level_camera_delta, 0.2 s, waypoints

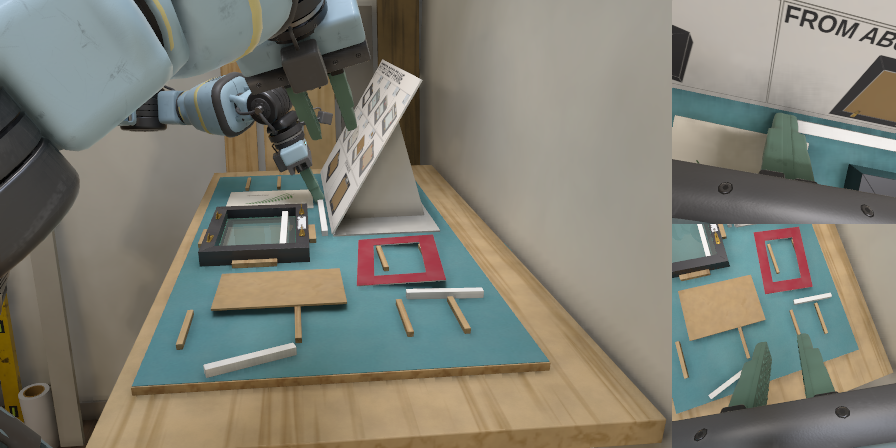R -7 104 590, 25 82 52, 96 -26 -5, 26. L -45 352 1142, 41 91 4, 7 1 -100, 0. Base. Camera 384, -1 34 94, 100 2 0

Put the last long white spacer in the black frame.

R500500500 L505500434 B500500500
